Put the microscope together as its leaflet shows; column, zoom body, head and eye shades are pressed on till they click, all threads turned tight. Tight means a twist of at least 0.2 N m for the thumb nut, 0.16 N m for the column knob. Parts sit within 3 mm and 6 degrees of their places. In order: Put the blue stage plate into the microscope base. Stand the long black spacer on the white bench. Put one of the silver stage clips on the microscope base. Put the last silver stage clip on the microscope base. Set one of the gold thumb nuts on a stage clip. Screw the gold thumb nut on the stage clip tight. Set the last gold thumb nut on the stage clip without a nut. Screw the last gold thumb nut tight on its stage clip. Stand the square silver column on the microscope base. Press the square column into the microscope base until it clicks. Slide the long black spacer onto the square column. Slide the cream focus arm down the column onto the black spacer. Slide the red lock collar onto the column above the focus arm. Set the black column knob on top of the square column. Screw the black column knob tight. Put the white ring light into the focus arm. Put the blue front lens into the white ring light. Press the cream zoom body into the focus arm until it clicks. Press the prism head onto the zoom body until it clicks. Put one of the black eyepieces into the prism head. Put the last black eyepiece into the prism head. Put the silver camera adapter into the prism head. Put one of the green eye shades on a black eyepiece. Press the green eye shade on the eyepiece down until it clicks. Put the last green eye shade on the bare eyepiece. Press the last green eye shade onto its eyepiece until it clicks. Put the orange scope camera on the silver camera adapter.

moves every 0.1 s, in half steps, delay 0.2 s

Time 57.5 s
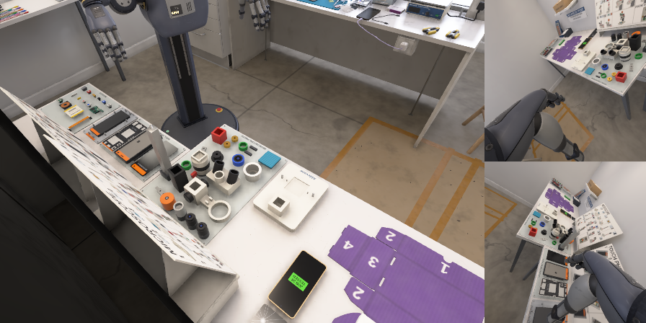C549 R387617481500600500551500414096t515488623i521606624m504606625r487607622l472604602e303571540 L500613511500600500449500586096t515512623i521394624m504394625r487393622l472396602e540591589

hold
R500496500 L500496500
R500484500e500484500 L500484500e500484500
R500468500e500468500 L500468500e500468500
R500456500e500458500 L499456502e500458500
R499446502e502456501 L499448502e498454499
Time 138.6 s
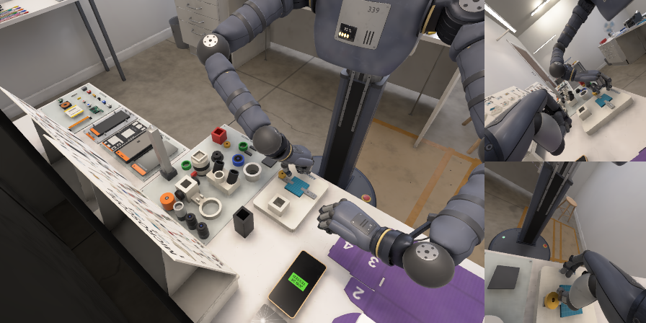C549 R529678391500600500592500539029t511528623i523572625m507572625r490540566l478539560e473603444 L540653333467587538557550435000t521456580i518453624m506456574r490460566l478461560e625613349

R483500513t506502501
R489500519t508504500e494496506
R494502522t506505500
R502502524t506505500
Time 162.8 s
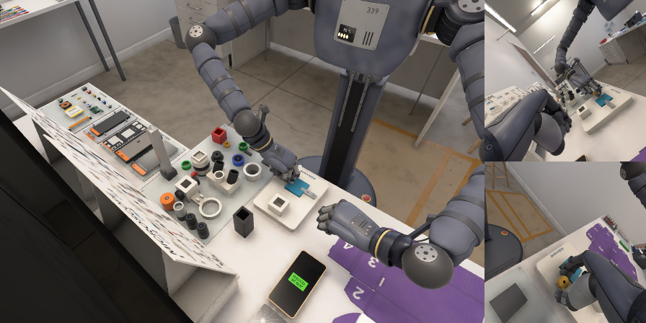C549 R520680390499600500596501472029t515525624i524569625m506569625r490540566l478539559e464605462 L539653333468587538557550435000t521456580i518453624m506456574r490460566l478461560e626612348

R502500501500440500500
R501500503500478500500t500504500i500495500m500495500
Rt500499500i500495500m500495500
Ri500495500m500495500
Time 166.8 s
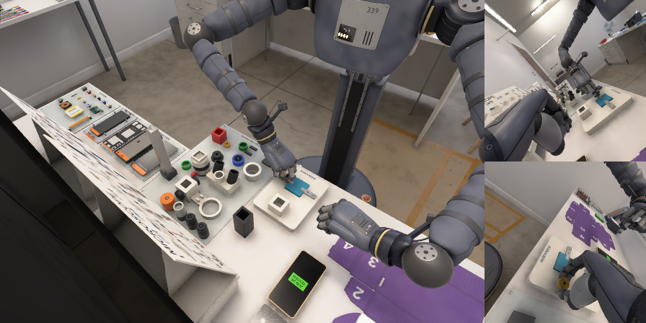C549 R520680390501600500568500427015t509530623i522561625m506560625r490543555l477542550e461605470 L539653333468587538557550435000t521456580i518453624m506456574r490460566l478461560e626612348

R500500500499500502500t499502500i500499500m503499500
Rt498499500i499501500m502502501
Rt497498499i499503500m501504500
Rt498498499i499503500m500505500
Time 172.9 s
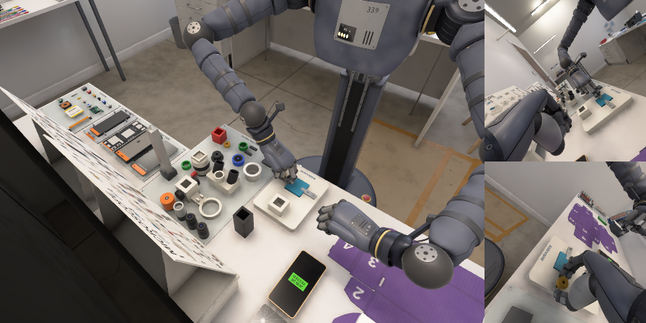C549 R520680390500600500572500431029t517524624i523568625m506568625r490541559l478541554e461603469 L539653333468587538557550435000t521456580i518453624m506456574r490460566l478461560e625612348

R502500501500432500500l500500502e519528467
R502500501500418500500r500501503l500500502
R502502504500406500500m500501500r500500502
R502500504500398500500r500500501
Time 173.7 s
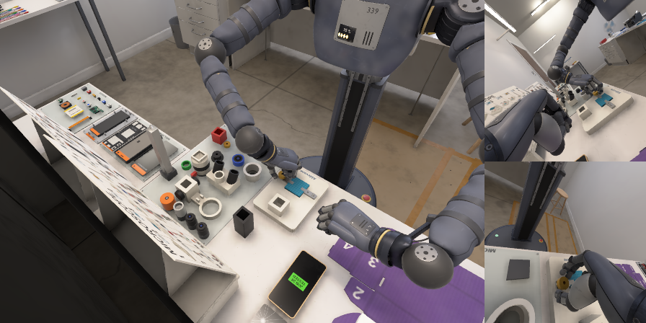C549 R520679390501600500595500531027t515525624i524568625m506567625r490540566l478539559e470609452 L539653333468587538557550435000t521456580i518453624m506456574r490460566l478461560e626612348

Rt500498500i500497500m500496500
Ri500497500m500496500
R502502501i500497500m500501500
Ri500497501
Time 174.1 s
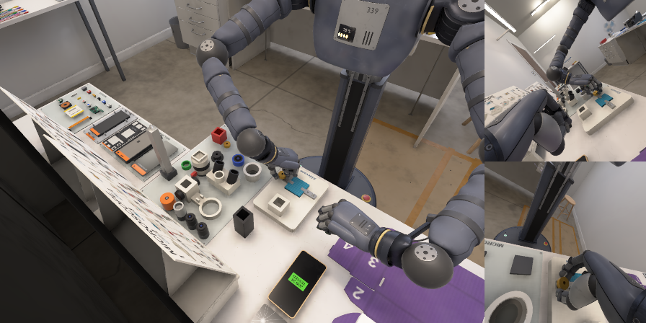C549 R520679391501600500593499536022t515526624i524564625m506563625r490540566l478539559e472609449 L539653333468587538557550435000t521456580i518453624m506456574r490460566l478461560e626612348

Ri500496501
Rt501513497i499495498m500493497r500500499l501500499
Rt503528491i498488495m499485494r500500497l501500497
Rt505539482i497482491m499480490
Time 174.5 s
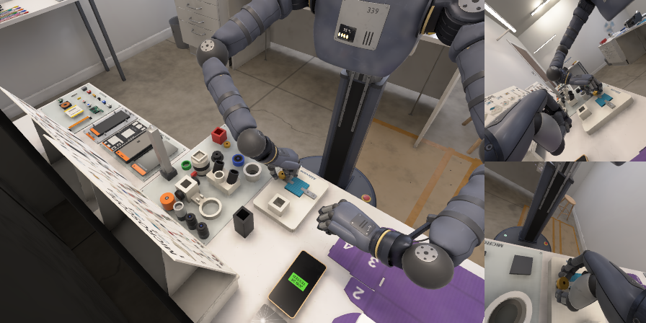C549 R520679390500600500593500536023t515525624i524562626m506564625r490540566l478539559e472609449 L539653333467587538557550435000t521456580i518453624m506456574r490460566l478461560e626612348

Rt504531488i497485494m499484493r500500497
Rt503525490i497487495m500486494r500500497l501500498
Rt503525491l501500498
Rr500500497l500500498
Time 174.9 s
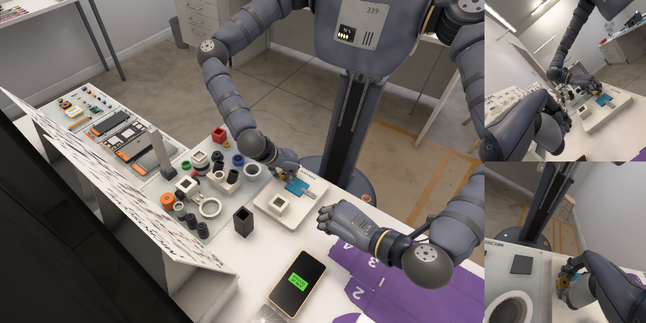C549 R520680390500600500593500536015t515530623i524561625m505561624r490540562l479539557e472609449 L539653333468587538557550435000t521456580i518453624m506456574r490460566l478461560e626612348

Rr500500497l500500498
R501500503500504500500
R502502501500540500500t502526490r500501498l500501498
R503502502500580500500e471506557
R502500504500566500500t502530487i497485494m499485493l500501498
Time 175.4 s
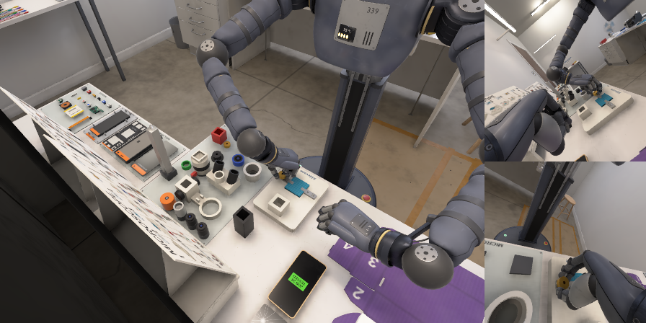C549 R520679390500600500594500535016t515530624i524561625m506561625r490540559l479540554e472609450 L539653333468587538557550435000t521456580i518453624m506456574r490460566l478461560e626612348

R502500504500528500500t502530488i497486495r499501499
Rl500501499
Rt503529488r500501499
R502500501500504500500r500501499
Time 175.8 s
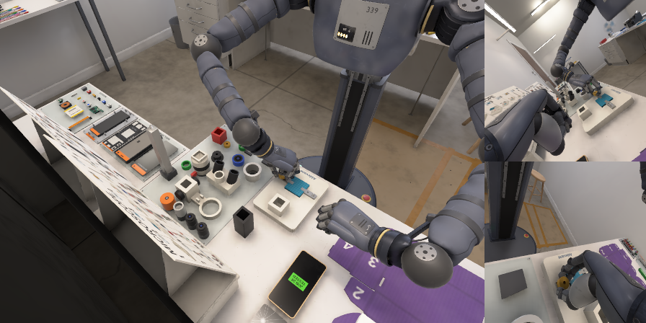C549 R520680390500600500600500496015t515530623i524561625m505561625r490541557l479541552e467609459 L539653333468587538557550435000t521456580i518453624m506456574r490460566l478461560e626612348

R502502501500538500500t503533485i497484494m501483492
R502502501499574502500r500501499e479492543
R503500502498566499500t502527489i497487495m500486494r500501499
R502500504498532499500t502529488i497486494m498485492
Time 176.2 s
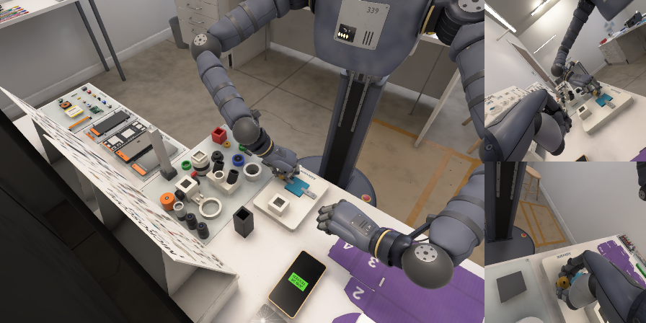C549 R520680390500600501599500485015t515530623i524561625m505560625r490542556l478542551e466609461 L539653333468587538557550435000t521456580i518453624m506456574r490460566l478461560e626612348

Rt503531487i497485494m498483492
Rt503526490i498488495m500486493
R502500501500500500500i498489496
R502502501500522500500
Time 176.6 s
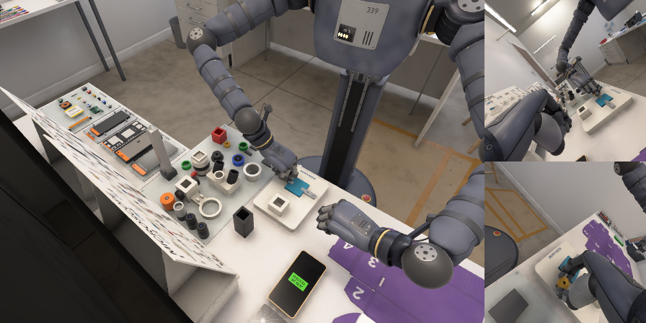C549 R520680390500600500590500456015t515530624i524560625m505560625r490543556l478542551e463607467 L539653333468587538557550435000t521456580i518453624m506456574r490460566l478461560e626612348

R501502503502552501500
R502500504500564500500t502530487i497487495m499485492e497514529
R502500504498542499500t502526490i497488496m499486494
Rt502530488i497486495m499484493
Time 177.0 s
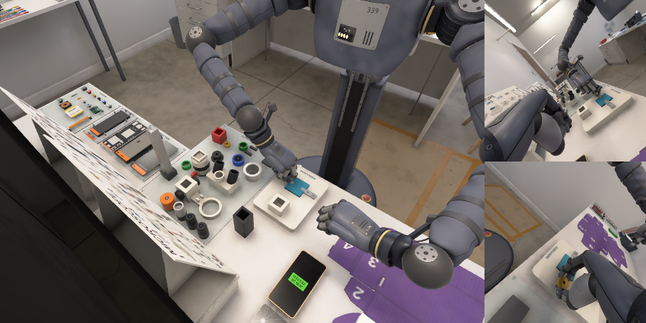C549 R520680390500600500581500441016t515530624i525561625m506561625r490543556l478542551e462607469 L539653333468587538557550435000t521456580i518453624m506456574r490460566l478461560e626612348

Rt504533485i496484494m499482491
Rt502526490i497488496m500485493
Rt501518494i498492497m500489495
R502500501t500505499i500497499m501497499
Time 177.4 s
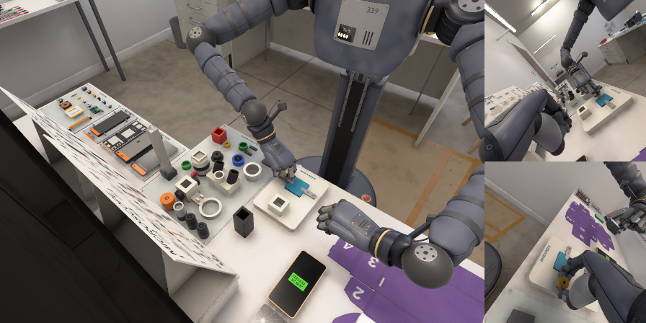C549 R520680390500600499569499427015t515531623i525561625m505561625r490543556l478542551e462609473 L539653333468587538557550435000t521456580i518453624m506456574r490460566l478461560e626612348

Rt500499500i501501500m500501500
Rt500498500i500502500m500503500
Rt499498500i500503500m500504500
Rt499497500i500505500m500505500r500500501
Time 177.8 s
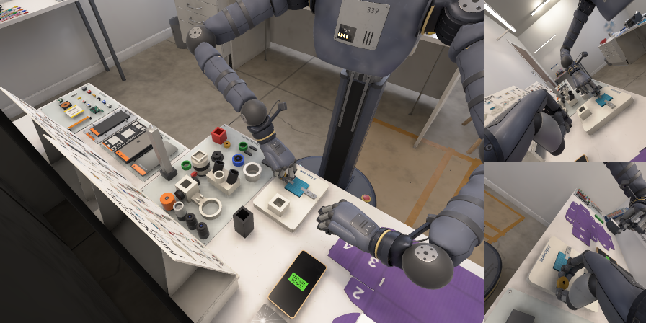C549 R520679390500600499569499427019t515528624i525562625m506562625r490543556l478542551e462609473 L539653333468587538557550435000t521456580i518453624m506456574r490460566l478461560e626612348

Rt500497500i499505500m500505500r500497503l501498503
R503502502500502500500t500498500r500498506l501498506
R502502504502494501500m501501500r500499504
R502502504502466501500r500500502l500500502e503486471
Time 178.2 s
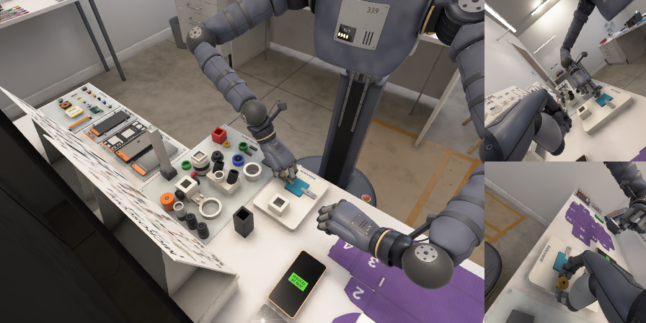C549 R520679390500600499568499427028t515525624i525568625m506568625r490541558l479540553e462609473 L539653333468587538557550435000t521456580i518453624m506456574r490460566l478461560e626612348

R501502503501440503500r500501504l500500502
R500500500500424500500
R502502501500412500500l500499502
R504502505501402498500r500500502l500500502
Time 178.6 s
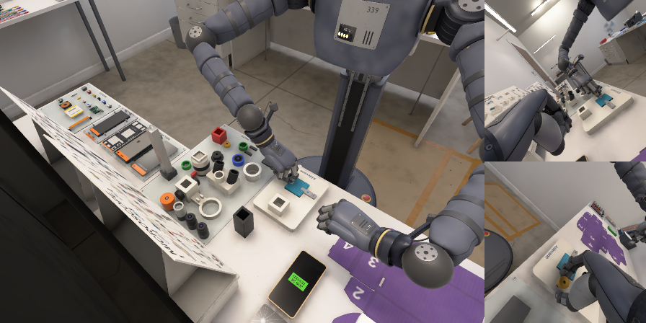C549 R520680390499600500586501450029t515525624i524569625m506568625r490541563l479539557e462607469 L539653333467587538557550435000t521456580i518453624m506456574r490460566l478461560e626612348

R504502505500398500500r500499501
R502500504500396500500e548498410
R501500503500394500500m500501500
R500500500500408500500t500504500i500495500m500495500
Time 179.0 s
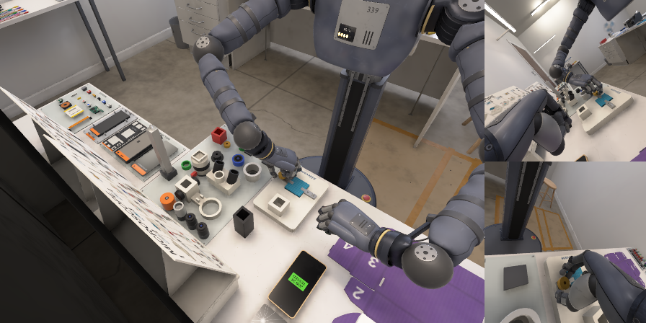C549 R520680391500600500598500518029t515525624i524569625m507568625r490541566l478539559e468609456 L539653333468587538557550435000t521456580i518453624m506456574r490460566l478461560e626612348

R502500501500446500500
R501500503i500495500
Rt500498500i500495500m500495500
Ri500495500m500495500
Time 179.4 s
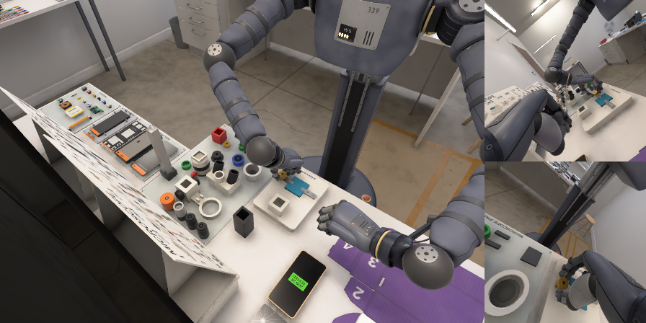C549 R520679390501600500576499566022t515527624i524564625m507564625r490540566l478539559e477608442 L539653333467587538557550435000t521456580i518453624m506456574r490460566l478461560e626612348

Ri500495500m499500500
Rt501510498i499495498m499495498
Rt503526492i497489495m499489494r500500498l501500498
Rt504535487i497484493m499484492r500500497
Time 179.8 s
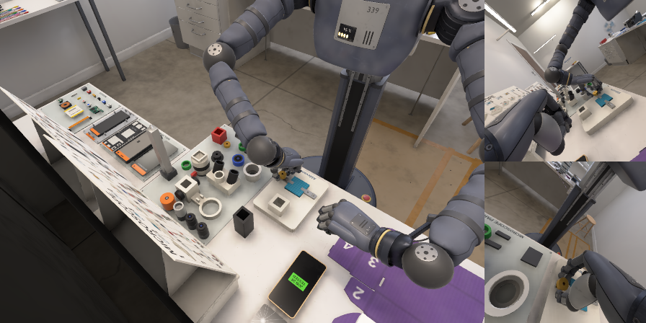C549 R520679391501600500576499565021t515525624i524560626m506562626r490540566l478539559e477608442 L539653333467587538557550435000t521456580i518453624m506456574r490460566l478461560e626612348

Rt503527491i497486495m500487494l501500497
R501500503r500500497
Rr500500497l500500498
Rt503526490l500500498
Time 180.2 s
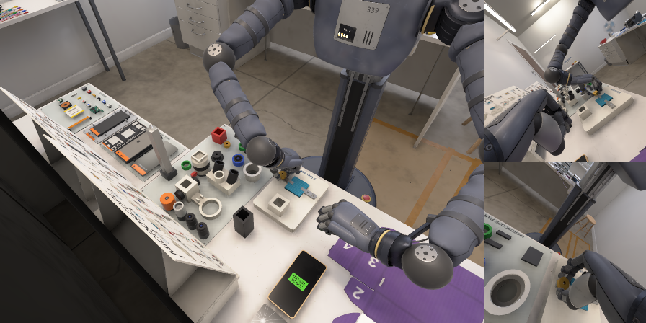C549 R520680391500600500576500565016t515529624i524560625m505561625r490540563l479539557e477608442 L539653333468587538557550435000t521456580i518453624m506456574r490460566l478461560e625612348

Rr500500497l500500498
hold
Ri498486494r500501497l500501498
hold
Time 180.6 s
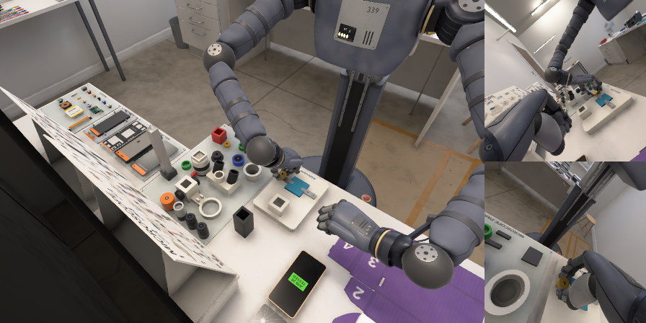C549 R520680391500600500576500565016t515529624i524560625m506561625r491540560l479540554e477608442 L539653333468587538557550435000t521456580i518453624m506456574r490460566l478461560e626612348

hold
R500502504t503527490m499486493r499501499l500501498
Rt503525490i497487495r499501499
Rt503526490
Rt504530487i496485494m500484492r500501499
Rt505535484i496482493m500482491
R501502503499532502500t505536483i496481492m500481490r500501499e488498512
R501502503499574502500
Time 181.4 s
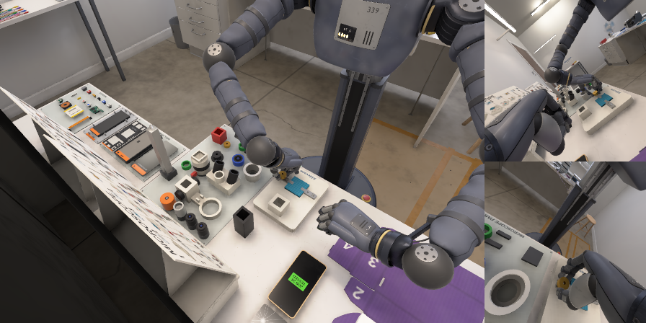C549 R520680391500600500576500565015t515530624i524559625m505561625r490542556l478541551e477608442 L539653333467587538557550435000t521456580i518453624m506456574r490460566l478461560e626612348

R501502503500602500500
R501502503500608500500e457508581
R501502503498580499500
R499500502498536499500
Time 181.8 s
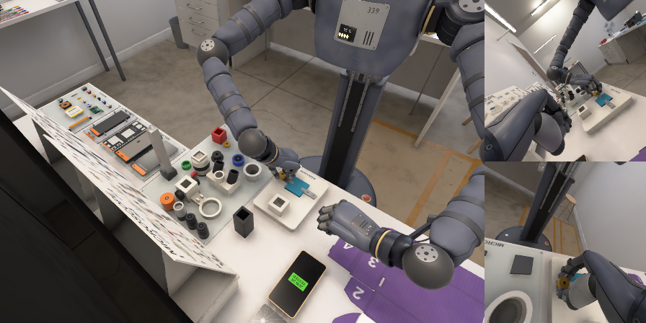C549 R520680390499600500596500527015t515530623i524559625m506561625r490543556l478541551e471609452 L539653333467587538557550435000t521456580i518453624m506456574r490460566l478461560e626612348

hold
hold
R499502502500538500500
R499502502500576500500
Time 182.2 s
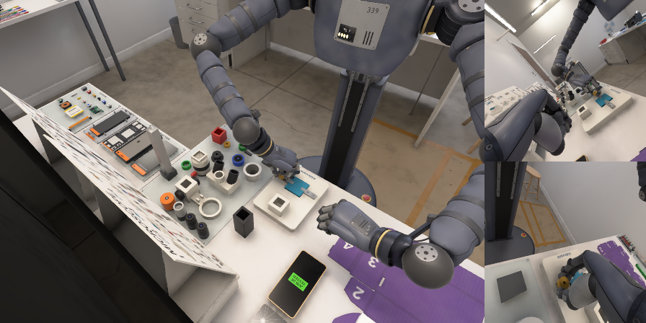C549 R520680390500600500600500492015t514530623i524560625m506561625r490543556l478541551e466609460 L539653333467587538557550435000t521456580i518453624m506456574r490460566l478461560e626612348

R501502503500570500500e483488534
R501502503500534500500
hold
hold
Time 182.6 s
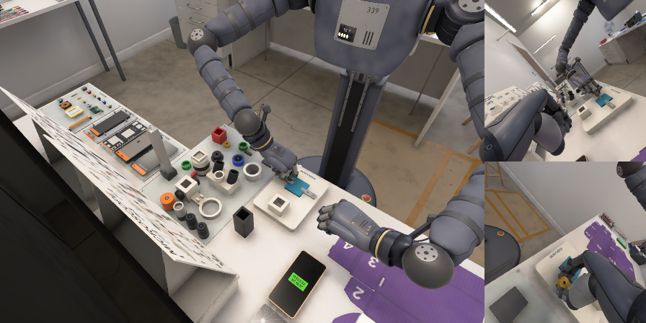C549 R520680390500600500590500456015t515530623i524560625m506561625r490543556l478541551e463607466 L539653333467587538557550435000t521456580i518453624m506456574r490460566l478461560e626612348

R499502502499506502500
R499502502499532502500
R501502503499558502500e498510524
R499502502500552500500
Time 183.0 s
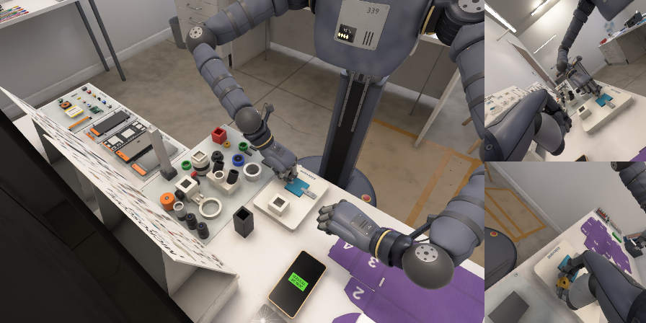C549 R520680390500600500587500451015t515530623i524560625m506561625r490543556l478541551e462607467 L539653333467587538557550435000t521456580i518453624m506456574r490460566l478461560e626612348

Re505520512
R499502502500506500500
hold
Rt503532486i496482492m499483491
